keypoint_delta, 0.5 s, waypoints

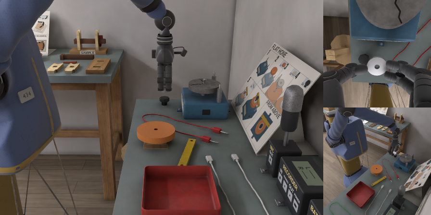R 14 445 1248, 1 100 -1, -2 -1 -100, 41, tips 0 -34 159, 15 30 161, -15 29 160. Base. Camera 538, 0 39 92, 100 0 0

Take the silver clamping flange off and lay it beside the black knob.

R436574507499499485500500514t500513495i500487494m500490496 B500500500
